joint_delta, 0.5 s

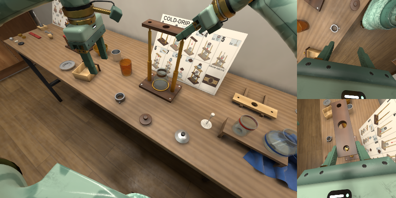R joints 96 5 -64 55 -110 83 -54, 637 73 1115, 17 68 -71, 97 -25 0, 52. L joints 106 63 -79 114 -125 130 -75, 430 296 1078, 0 -3 -100, -99 -16 1, 69. Torso joints 300. Base. Camera 153 26 1330, 59 22 -78, 35 -94 0

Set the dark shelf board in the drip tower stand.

R471500518511472498498490 L498500500500500498501500 T501 B500500500
